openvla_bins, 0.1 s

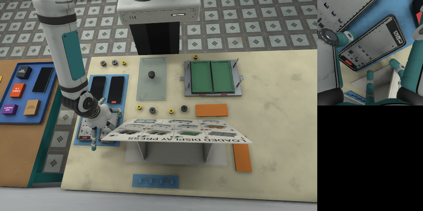R -223 80 751, 10 39 91, 99 1 -11, 93, tips 0 -55 147, 113 -37 129, 32 44 146, -32 44 146, -113 -37 129. Base. Camera 739, -10 -39 -92

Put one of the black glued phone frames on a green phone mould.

128 129 130 128 128 128 152 128 128 128 128 128 128 128 128 128 128 128 128 128 128 128 128 128 128
